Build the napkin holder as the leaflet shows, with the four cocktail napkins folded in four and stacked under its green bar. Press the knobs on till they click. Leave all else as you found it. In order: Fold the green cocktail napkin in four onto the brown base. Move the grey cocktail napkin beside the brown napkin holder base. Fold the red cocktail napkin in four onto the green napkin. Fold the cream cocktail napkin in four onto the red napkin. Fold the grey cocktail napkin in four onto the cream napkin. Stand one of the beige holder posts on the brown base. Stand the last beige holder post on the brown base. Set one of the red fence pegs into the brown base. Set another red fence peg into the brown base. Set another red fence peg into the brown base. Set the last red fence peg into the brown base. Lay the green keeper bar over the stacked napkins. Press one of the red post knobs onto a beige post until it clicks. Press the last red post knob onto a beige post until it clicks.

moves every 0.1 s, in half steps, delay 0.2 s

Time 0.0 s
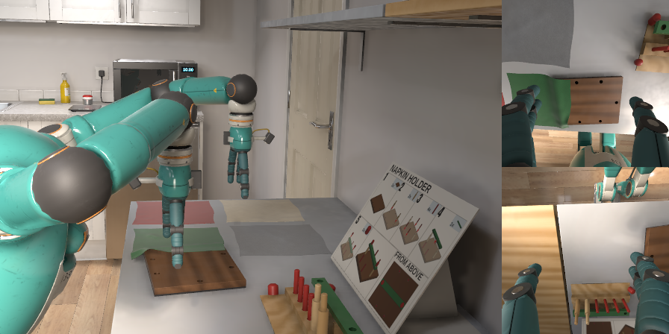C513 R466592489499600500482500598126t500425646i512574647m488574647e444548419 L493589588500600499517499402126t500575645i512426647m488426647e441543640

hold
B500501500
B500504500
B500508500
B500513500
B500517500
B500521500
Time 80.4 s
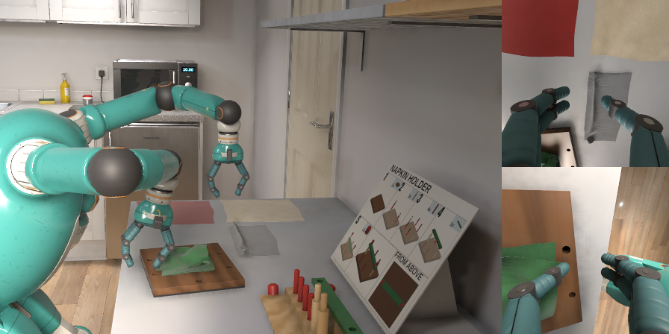C513 R438631563477597493407476471046t500468645i512531647m488531647e439562494 L483612657500600500599500514046t500532645i512469647m488469647e433549710

R503500503
R506502505
R503504503
R500504500
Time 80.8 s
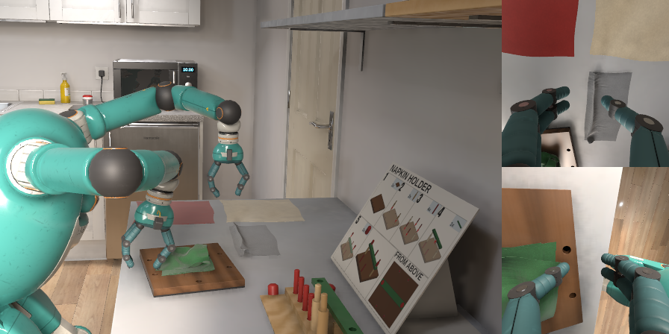C513 R438631563477597493407476471046t500468645i512531647m488531647e439562495 L483612657500600500599500514046t500532645i512469647m488469647e433549710

hold
hold
R499502496
R500502494
R501502489t500499501
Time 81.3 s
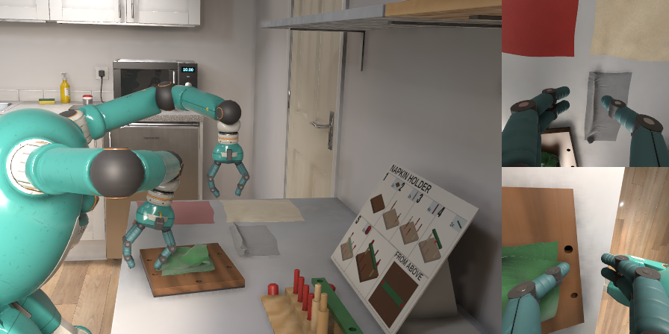C513 R439631564478597493407476471046t500468645i512531647m488531647e440562495 L483612657500600500599500514046t500532645i512469647m488469647e433549710

R502502487
R502502487
R502502487
R502502487
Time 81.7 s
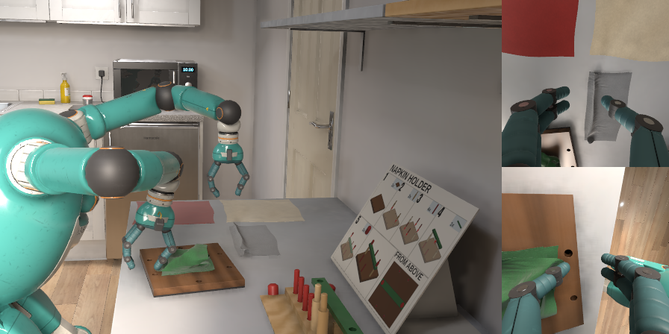C513 R439631562478597493407477470045t500468646i512531647m488531647e438562494 L483612657500600500599500514046t500532645i512469647m488469647e433549710

R502502487
R502502487
R502502487t500498500
R502502487
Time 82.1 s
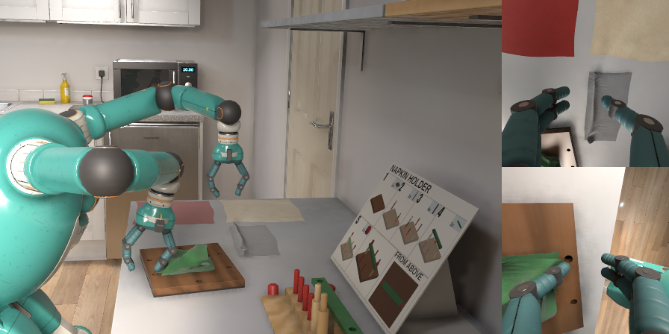C513 R440631559478597493407477470045t500468646i512531647m488531647e435561492 L483612657500600500599500514046t500532645i512469647m488469647e433549710

R503502489
R502502493
hold
hold
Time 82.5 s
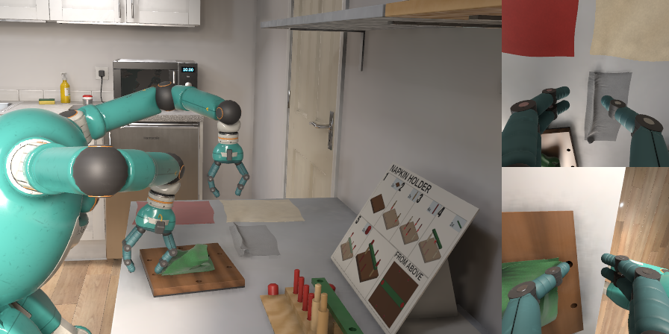C513 R440631557477597493407476470046t500468645i512531647m488531647e434560490 L483612657500600500599500514046t500532645i512469647m488469647e433549710

R504502499
R508502500
R511502501
R511500501
R511500501t500497501
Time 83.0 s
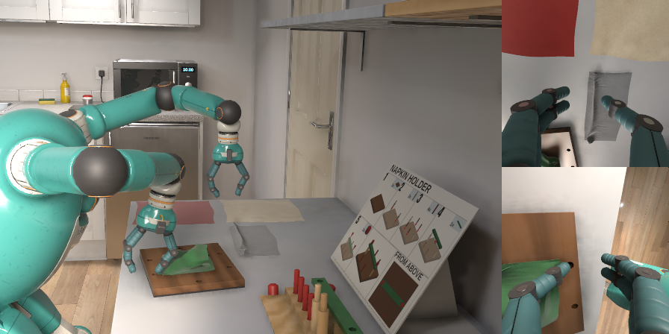C513 R441631557477597493408476470045t500469645i512531647m488531647e434560491 L483612657500600500599500514046t500532645i512469647m488469647e433549710

R511500501
R506492500t500497501
R502484501
R500482500t500499500
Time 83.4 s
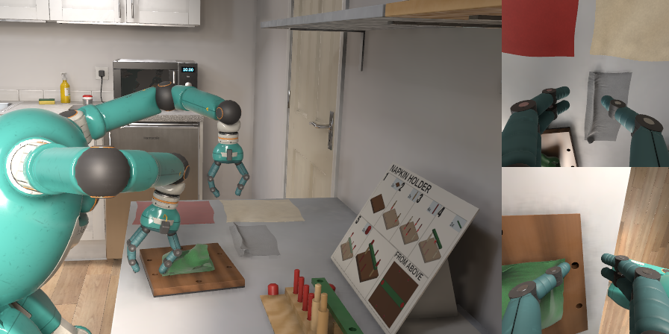C513 R443631557477597493407476471045t500469645i512531647m488531647e435561491 L483612657500600500599500514046t500532645i512469647m488469647e433549710

R501480502t500501500
R512478511501500496500
R523476520502500493500
R528476525503500491500e515490514
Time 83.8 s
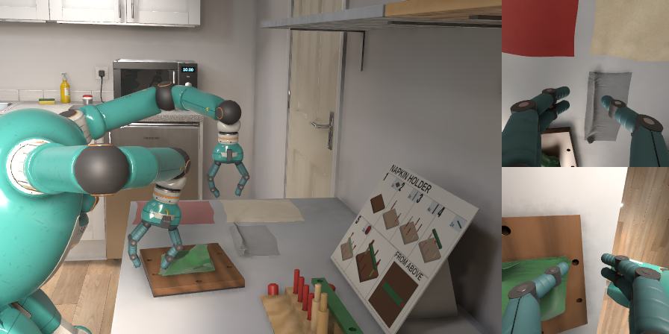C513 R444627558478597493407477471047t500467646i512531647m488531647e435559491 L483612657500600500599500514046t500532645i512469647m488469647e433549710

R529474527503500489500 Le499494498
R529474527503500489500
R529478529503500491500 L500500500
R531486533503500491500
